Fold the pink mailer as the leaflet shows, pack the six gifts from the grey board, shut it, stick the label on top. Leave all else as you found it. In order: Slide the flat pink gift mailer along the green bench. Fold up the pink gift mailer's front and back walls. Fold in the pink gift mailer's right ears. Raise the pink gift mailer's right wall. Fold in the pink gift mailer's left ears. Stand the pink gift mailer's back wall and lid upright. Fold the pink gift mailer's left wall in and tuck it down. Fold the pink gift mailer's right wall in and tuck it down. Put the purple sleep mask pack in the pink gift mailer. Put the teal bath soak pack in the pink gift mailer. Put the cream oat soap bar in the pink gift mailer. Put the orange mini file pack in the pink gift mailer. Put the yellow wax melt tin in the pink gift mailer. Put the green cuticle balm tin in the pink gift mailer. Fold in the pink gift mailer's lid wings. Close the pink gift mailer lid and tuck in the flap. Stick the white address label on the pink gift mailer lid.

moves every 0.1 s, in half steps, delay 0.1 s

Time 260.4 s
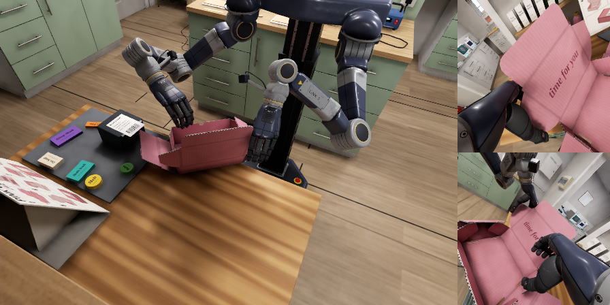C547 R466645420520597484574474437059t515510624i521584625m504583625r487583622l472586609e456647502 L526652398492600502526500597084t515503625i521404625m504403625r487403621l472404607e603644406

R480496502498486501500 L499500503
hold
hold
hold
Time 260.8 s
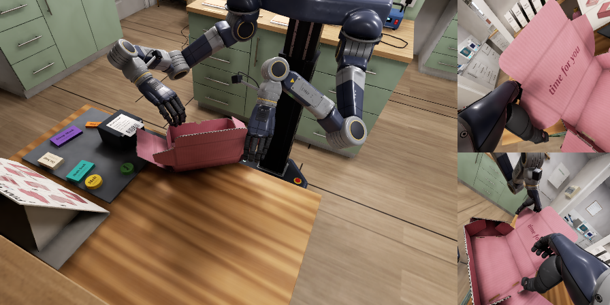C547 R462644421522596485579473445059t515510624i521584625m504583625r487583622l472586609e454642499 L525652399495600501526500597084t515503625i521404625m504403625r487403621l472404607e598641406

hold
hold
L504500500
R504498500 L507500501
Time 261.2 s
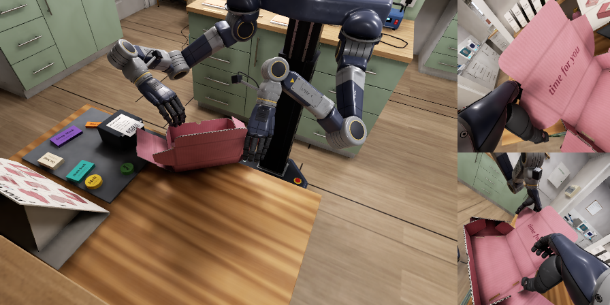C547 R462645421522596485579474445059t515510624i521584625m504583625r487583622l472586609e454642499 L524652399495600501526500597084t515503625i521404625m504403625r487403621l472404607e599641406

hold
hold
R504500503m500501500r500501500l500501500
R508504502501500502500t500491500i500509500m500509500r500510500l500506499
R514508501501498506500t500483500i500517500m500518500r500516499l500512496
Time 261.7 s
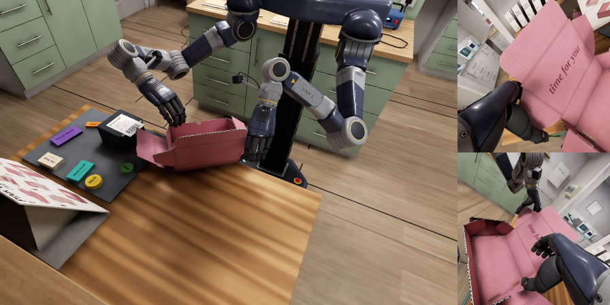C547 R462645421522596485579474445059t515510624i521584625m504583625r487584622l472586609e454642499 L525652399495600501526500597084t515503625i521404625m504403625r487403621l472404607e599642406

R521514500503496510500t500480499i500517500m500521500r500518500l500514494
R528520501504496511500i500510499
R530524501502494512500i500506499r500507500l500505498
R530524501502494512500r500504500
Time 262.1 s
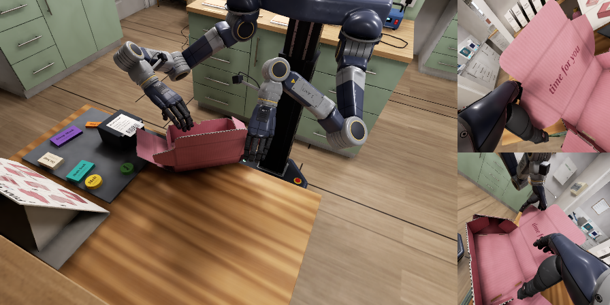C547 R466648421516598487582480446096t515489623i521602625m504605626r487603622l472601604e455644499 L525652399495600501526500597084t515503625i521404625m504403625r487403621l472404607e599642406

R530522501504494511500l500501500
R529524502504494511500l500502499
R530524501502494512500
R530524501502494512500e503504501
